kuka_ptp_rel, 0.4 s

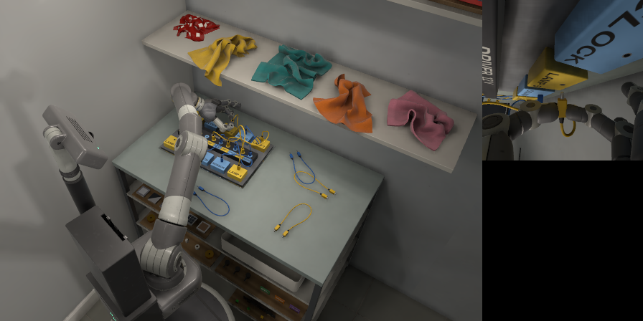R joints -27 57 40 58 -123 113 -13, 720 361 71, 60 -54 -59, 70 71 5, 6, tips 0 -16 157, 30 94 176, 0 13 159, -30 95 176. Torso joints 533. Base. Camera -233 -691 1381, 46 48 -74, 73 -69 0

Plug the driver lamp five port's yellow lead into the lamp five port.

PTP_REL {A1 -0.26, A2 0.63, A3 -0.43, A4 -0.28, A5 0.11, A6 -0.05, A7 -0.13}
GRIP(0.0)
